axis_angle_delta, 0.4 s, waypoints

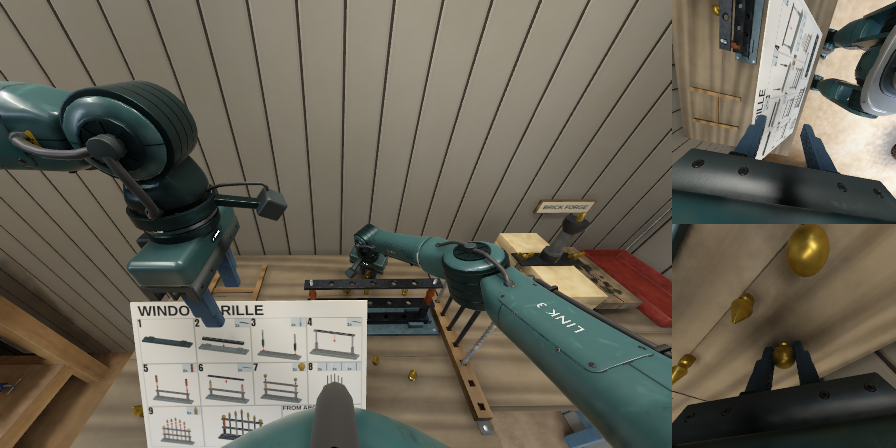R 630 -116 14, 23 -13 -97, 48 87 0, 28. L 294 148 360, 0 1 -100, -100 -1 0, 49. Base. Camera 116 0 615, 80 0 -60, 0 -100 0

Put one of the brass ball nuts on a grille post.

right position: -2.1 1.0 14.2; rotation: 0.02 0.00 -1.00 17.0; gripper: 1.8
left position: 0.0 0.0 0.0; rotation: 0.14 0.89 0.43 0.1
base: 0.0 0.0 0.0
